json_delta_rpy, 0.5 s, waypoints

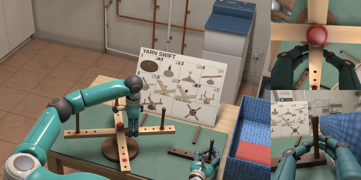R 626 -263 74, 99 -10 0, -10 -99 0, 6, tips 0 -11 145, 12 12 146, -12 12 146. L 591 65 112, 0 2 -100, 90 44 0, 27, tips 0 22 145, 12 -22 146, -12 -22 146. Base. Camera -645 -374 1225, 78 27 -57, 34 -94 2

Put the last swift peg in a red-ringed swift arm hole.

{"right": {"position": {"x": 0.1, "y": 1.8, "z": 64.8}, "rotation": {"roll": 0.0, "pitch": 0.1, "yaw": 0.0}, "grip": 0.00, "thumb": {"thumb_x": 0.0, "thumb_y": 31.3, "thumb_z": -19.6}, "index": {"index_x": 0.0, "index_y": -24.7, "index_z": -13.4}, "middle": {"middle_x": 0.0, "middle_y": -23.7, "middle_z": -12.5}}, "left": {"position": {"x": 12.2, "y": 7.6, "z": -1.0}, "rotation": {"roll": 0.1, "pitch": -0.4, "yaw": 17.2}, "grip": 0.10, "thumb": {"thumb_x": 0.0, "thumb_y": -32.9, "thumb_z": -16.0}, "index": {"index_x": 0.0, "index_y": 27.0, "index_z": -11.0}, "middle": {"middle_x": 0.0, "middle_y": 28.3, "middle_z": -11.8}}, "base": {"forward": 0.6, "left": 0.4, "turn_left": 0.0}}
